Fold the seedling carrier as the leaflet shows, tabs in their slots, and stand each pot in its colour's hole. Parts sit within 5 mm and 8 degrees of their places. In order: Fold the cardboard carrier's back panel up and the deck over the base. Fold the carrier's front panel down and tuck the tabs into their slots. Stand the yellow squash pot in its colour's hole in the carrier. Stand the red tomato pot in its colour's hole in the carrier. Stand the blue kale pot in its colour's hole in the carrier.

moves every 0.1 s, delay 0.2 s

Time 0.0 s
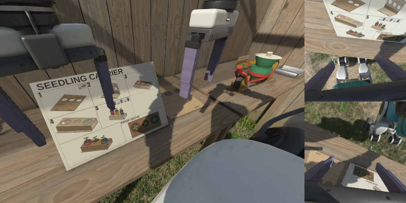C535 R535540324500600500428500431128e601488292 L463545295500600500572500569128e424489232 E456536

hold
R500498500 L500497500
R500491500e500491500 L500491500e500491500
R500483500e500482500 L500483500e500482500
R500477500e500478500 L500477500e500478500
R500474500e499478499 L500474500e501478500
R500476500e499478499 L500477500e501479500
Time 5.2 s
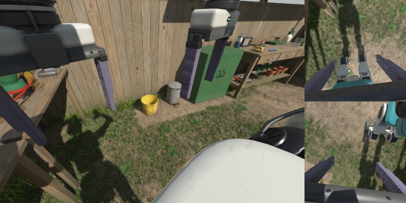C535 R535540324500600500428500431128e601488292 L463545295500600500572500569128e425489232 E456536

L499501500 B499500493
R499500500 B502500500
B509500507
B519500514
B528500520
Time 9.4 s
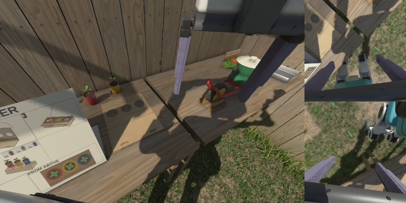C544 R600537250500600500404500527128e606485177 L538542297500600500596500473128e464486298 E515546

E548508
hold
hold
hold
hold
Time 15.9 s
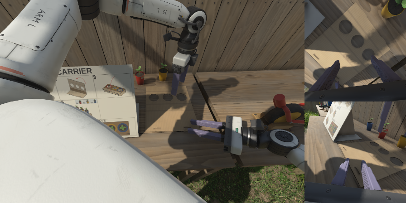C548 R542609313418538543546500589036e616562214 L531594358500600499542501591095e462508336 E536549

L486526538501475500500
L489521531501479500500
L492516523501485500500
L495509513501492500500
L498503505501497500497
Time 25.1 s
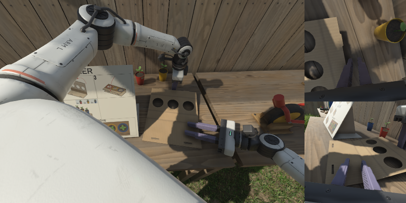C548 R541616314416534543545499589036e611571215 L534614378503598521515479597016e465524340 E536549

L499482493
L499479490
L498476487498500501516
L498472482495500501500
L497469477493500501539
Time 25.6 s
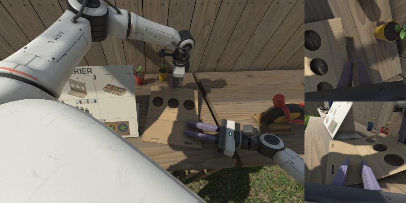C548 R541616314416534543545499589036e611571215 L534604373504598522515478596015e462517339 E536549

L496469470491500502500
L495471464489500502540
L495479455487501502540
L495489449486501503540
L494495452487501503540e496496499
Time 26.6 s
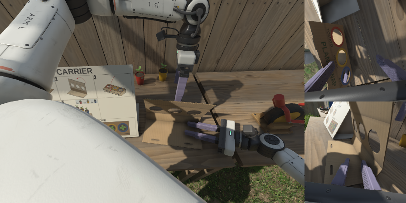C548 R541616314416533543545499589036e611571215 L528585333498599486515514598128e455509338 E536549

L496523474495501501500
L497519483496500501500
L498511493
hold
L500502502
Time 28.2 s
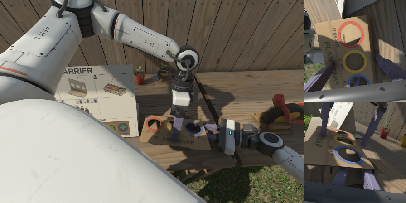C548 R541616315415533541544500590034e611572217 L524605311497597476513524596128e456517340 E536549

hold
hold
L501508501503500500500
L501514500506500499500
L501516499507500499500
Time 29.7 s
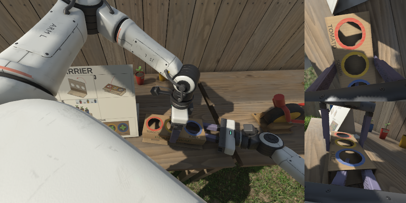C548 R541616315415532542544499590035e610572216 L524614312500600499514501599103e462514338 E536549

hold
R510519495496501494500 L500504501
R516518489497500494500 L500506501
R517516487 L500509500
R514515488 L500511500
R511514492497500496500 L500509500
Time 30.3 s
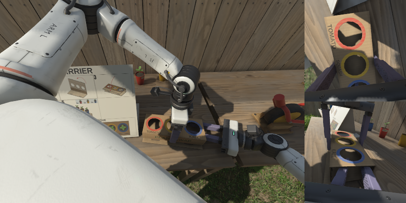C548 R545616313415533542544499590036e612571213 L524615312500600500514500599103e463514338 E536549

R509514494 L500506499
R507513494 L499505498
R507511493 L499505497
R512506492496499494500
R519500490495499490500
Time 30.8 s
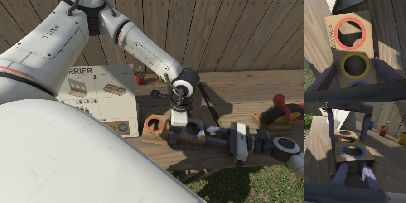C548 R550616309416535541544499590036e613570210 L524616311500600501514499599103e463515338 E536549

R524497488494498488500
R526493488494498487500e513468495
R518484490495498488500
R507474492496498490500
R496468494496498492500
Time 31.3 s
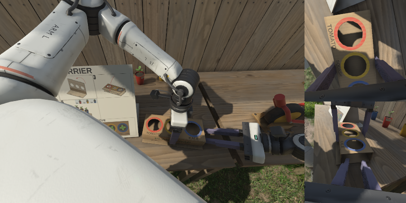C548 R560613303423553535542500591036e620556207 L524616311500600501514499599103e463515338 E536549

R488468497497499493500
R477479500497499494500
R468491502498499496500
R469501503499499498500
R476508503e496497515
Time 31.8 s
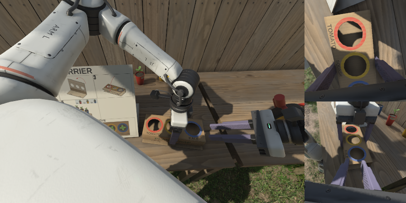C548 R554599301431566530539500592036e621544211 L524616311500600501514499599103e463515338 E536549

R486513502500500499500e497501509
R494516501e498505504
R498517500
R500516500
R502512499 L499504498
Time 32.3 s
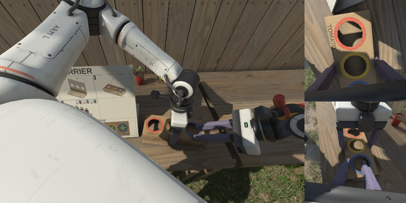C548 R545604302432567529539499592036e620545215 L524616311500600501514499599103e463515338 E536549

R502512498
hold
hold
R501508498499499498500 L499503498499500500520
R501503498 L499502498
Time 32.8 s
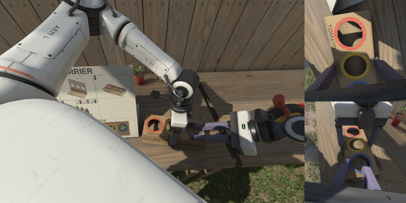C548 R545605303431566530539500592036e620547215 L524617311500600501514499599103e463515338 E536549

R500494498
R501482498500500499505
R504469497
R508466492500500499522 L501498500
R515468485 L501488500
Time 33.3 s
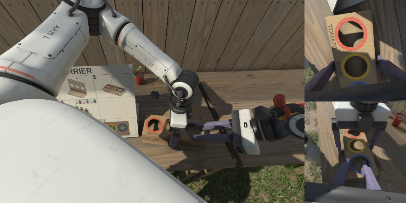C548 R545600302431567529539500592036e621542213 L524617310500600500514500599123e463515338 E536549

R522473477500500500532 L500476501
R527475472e507489464 L500464501e490480495
R528476471500499501516e505490464 L499459503500499500497
R527477472e503492466 L499465512500497499500
R525480474499500500508 L498476524500494499500
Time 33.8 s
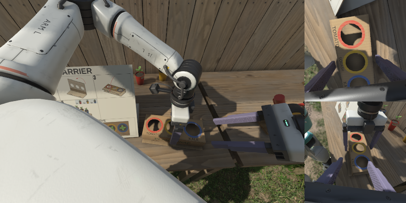C548 R556584291432567530539499592086e624536197 L524604311501600500513500599123e458507336 E536549

R520484480499500500500 L497486538501491498500
R514488486 L496492548501488496500
R507494493 L495495552501487496491
L495495553502488496486
R500501500 L496495553502488496500
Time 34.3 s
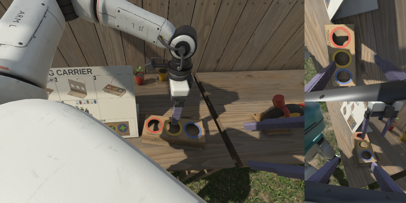C548 R567575279432567529539500592100e624534185 L523594329505600501497499600111e446508337 E536549

L496495553502487496495
L496495552502487496500
L495495552502487496496
L495495553502487496500e499503500
L496494553502487496495e503502500
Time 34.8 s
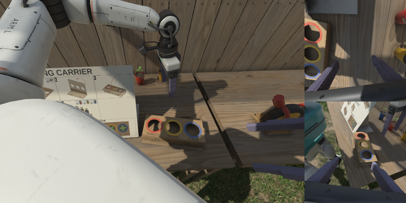C548 R567575279432567529539500592100e624534185 L520592358512599505473498596097e440512338 E536549

L496494553502487495500e506504502
L496495552502488495496
L495495551502488496500
L496495548502488497500
L497496538502491497500
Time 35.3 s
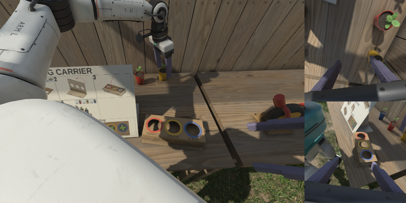C548 R567574279432567529539500592100e624534185 L518588385518598510453499588088e443514338 E536549

L498497527502494498500
R500500500 L499498515501496499500
L500500504501499499497
L500500500501500500500
hold
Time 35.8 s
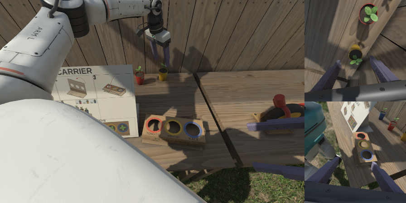C548 R567574279432567529539500592100e624534185 L517586403520597515440501580088e450517340 E536549

hold
hold
hold
hold
L500500499
hold
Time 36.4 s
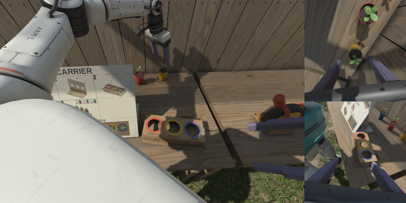C548 R567574279432567529539500592100e624534185 L517586403520597516440500580085e450517340 E536549

hold
hold
L501509502
L503519503
L506527504
L507531505
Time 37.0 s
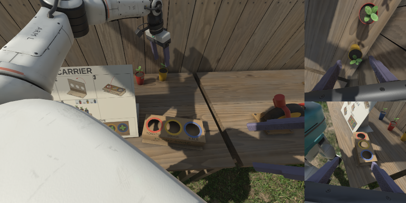C548 R567574279432567529539500592100e624534185 L517589403520597516440500580085e450519340 E536549

L506528505
L504522504
L503516503
L503512502500500500470
L502507501500500500500
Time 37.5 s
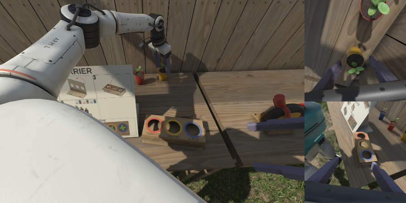C548 R567574279432567529539500592100e624534185 L520603405520597515440500580085e456526341 E536549

hold
L500500500
hold
hold
L500498500
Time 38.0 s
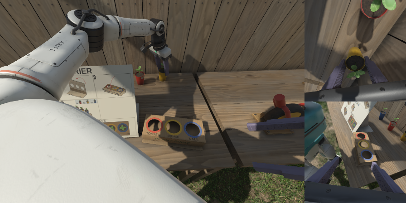C548 R567574279432567529539500592100e624534185 L521606406520597515440500580057e457527341 E536549

L500488500
L500476500
L500465497500501500500
L500462492500504500500
L501469482500509500500
L502481470500514500500e478484497
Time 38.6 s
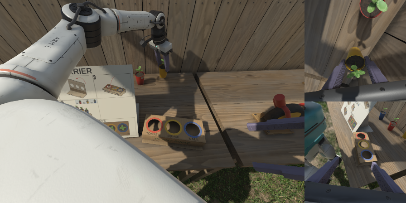C548 R567574279432567529539500592100e624534185 L521594405521597515441500581057e454521340 E536549

L503492458500520500500e474488497
L504499450500524500500e473493497
L504501447499525500500e476497497
L504501446499525500500e480499497
L503501446499526500500e483500497
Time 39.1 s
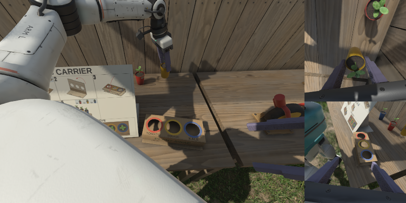C548 R567574279432567529539500592100e624534185 L522587384525597508472499596057e441515339 E536549

L503501446499526500500e488500498
L503501446499526500500e491500498
L503501446499526500500e495500499
L503501447499525500500e499501500
L503502447499525500500e501499500
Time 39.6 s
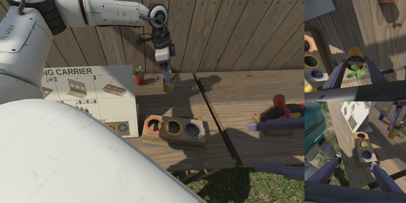C548 R567574279432567529539500592100e624534185 L523588354525597495520499598057e434515337 E536549

L502502446499526500500
L502501447499526500500
L502501448499524500500
L502501452500523500500
L501501462500519500500
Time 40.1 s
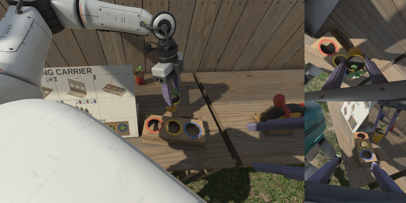C548 R567574279432567529539500592100e624534185 L524589325520597484564500577057e437515338 E536549

L500500473499513500500
L500500486499506500500
hold
hold
hold
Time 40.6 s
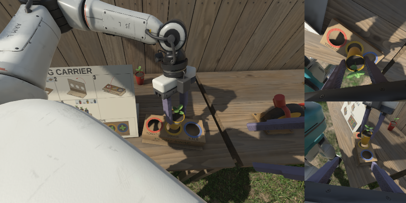C548 R567574279432567529539500592100e624534185 L524589309515597479581500558057e441514338 E536549

hold
L500511500e502500500
L500523500
L500528501
L499527501
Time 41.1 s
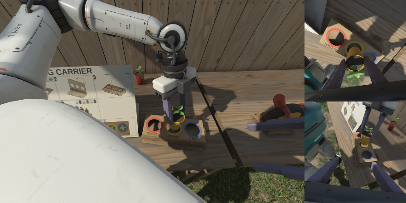C548 R567574279432567529539500592100e624534185 L525593310515597479581500558057e442515339 E536549

L499521500
L500515500500500500521
L501509500
L500504500
hold
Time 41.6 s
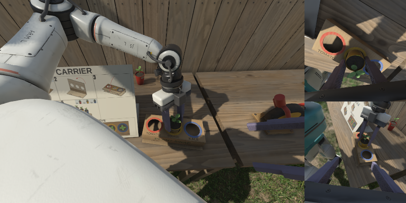C548 R567574279432567529539500592100e624534185 L524604310515597479581500558057e443520340 E536549

hold
hold
L500498501
L499488502
L498475503
L497462503
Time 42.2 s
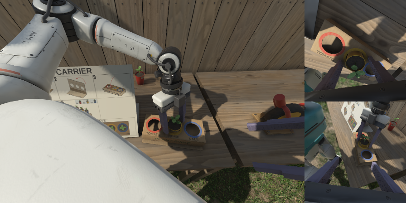C548 R567574279432567529539500592100e624534185 L524605310515597479581500558078e443520340 E536549

L496455505500501500500e491481494
L493460512500503501500
L490470519501506501500
L485484530503510501500
L480496541504514500503
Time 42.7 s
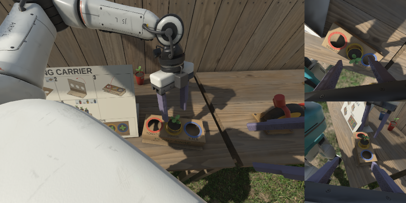C548 R567574279432567529539500592100e624534185 L522584315514597479583500556078e437513337 E536549

L477502547504516501500
L476504549505517501500e490505499
L477504549505517501500e492504499
L477504549505517501500e494503499
L476505549505518501500
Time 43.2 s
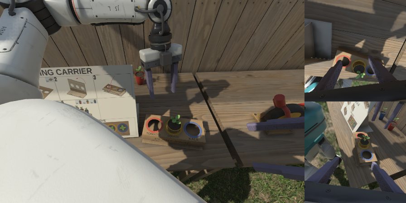C548 R567574279432567529539500592100e624534185 L512582335509598482594497533081e431516337 E536549

L477504550506518501500
L477504550506517501500
L477504549506517501503
L477504550506518500500
L477504550505518501500
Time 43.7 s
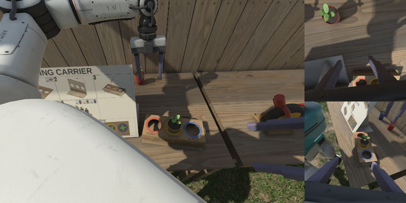C548 R567574279432567529539500592100e624534185 L499584363503599489600497501081e429518337 E536549

L478503549505517501500
L481503545506516501500e511499503
L484503537505513500500
L489501526504509500500
L495501514
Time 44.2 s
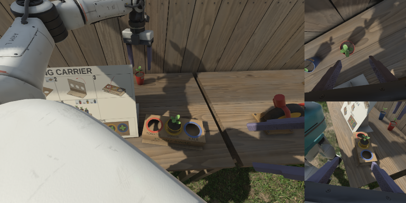C548 R567574279432567529539500592100e624534185 L485586391500600498594499466084e434520339 E536549

L500500504501502501500
hold
L500500500
L500502500
L500510500
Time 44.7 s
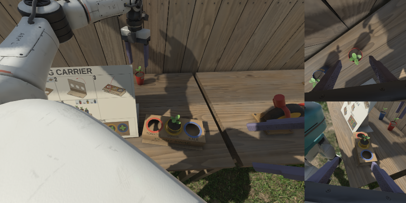C548 R567574279432567529539500592100e624534185 L483586397499600500592500460084e436521339 E536549

L500519500
L500527499
L501532499
L501528499
L500522499
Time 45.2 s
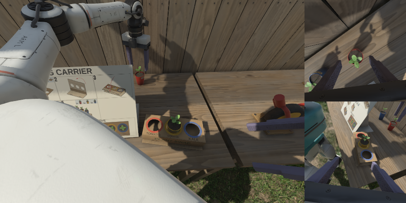C548 R567574279432567529539500592100e624534185 L483596396499600500592501460084e435525340 E536549

L500517500
L500513500500500499470
L500507500
hold
hold
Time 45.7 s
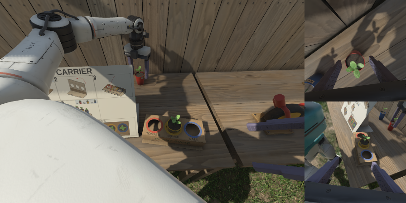C548 R567574279432567529539500592100e624534185 L483606396500600500592500460084e435529340 E536549

hold
hold
L500498500
L500489500
L501477500
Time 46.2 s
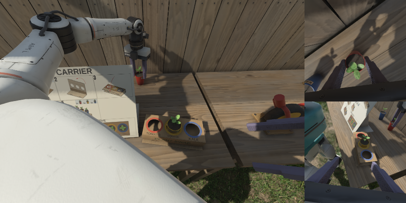C548 R567574279432567529539500592100e624534185 L483606396500600500592500460057e435529340 E536549

L501467498
L503463494500501500500
L507469486500505500500
L512479476500508500500e492487496
L517490467500511500500
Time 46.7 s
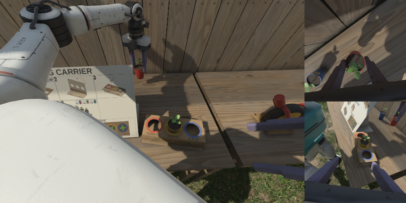C548 R567574279432567529539500592100e624534185 L485590393500600500590500457057e433523339 E536549

L521497459500513500500
L522500456500515500500
L522501455499515500500
L523501456499514500500
L523501456499515500500
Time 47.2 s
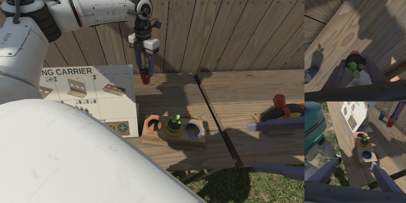C548 R567574279432567529539500592100e624534185 L496588371500600501577500436057e428520337 E536549

L521501455499516500500e506495501
L519501454499517500500e507494501
L515501453500519500500e507496501
L510501452500521500500e504496500
L505501451499524500500
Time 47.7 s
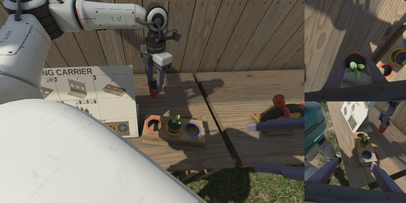C548 R567575279432567529539500592100e624534185 L506589346500600501553501415057e432518338 E536549

L499501451499526500500
L495502453499526500500
L493502456499525500500
L494501465499521500500
L496501476499514500500
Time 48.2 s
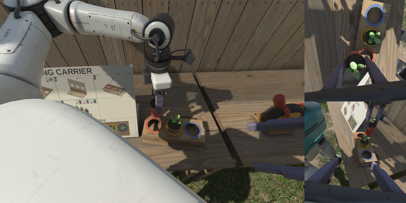C548 R567574279432567529539500592100e624534185 L506590320500600501507501400057e433517338 E536549

L498501488499507500500
hold
L500499500
hold
hold
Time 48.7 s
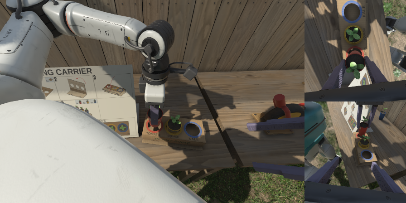C548 R567574279432567529539500592100e624534185 L504590313500600500494500400057e433517338 E536549

hold
L500512500e500502501
L500523501e502506502
L499527501
L499527500
L500522499
